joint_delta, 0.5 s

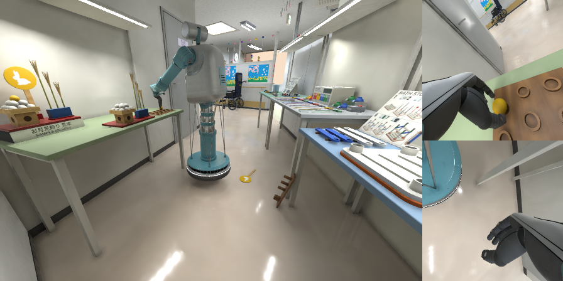R joints -21 19 -19 90 -20 -58 9, 153 -334 556, -39 -57 -72, 80 16 -57, 24, tips 15 27 124, 21 66 125, 4 66 126. L joints 55 2 -54 55 54 -54 -28, 557 -36 783, 0 0 -100, -47 89 0, 28, tips 15 -17 124, 15 -77 126, 7 -43 75. Torso joints 307. Base. Camera -538 1340 1036, 33 -87 -37, -94 -35 -1

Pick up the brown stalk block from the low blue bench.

R500500500500500500500501t500500500 L497494501481503512486494t500494500i500506500m500500500 B500500500
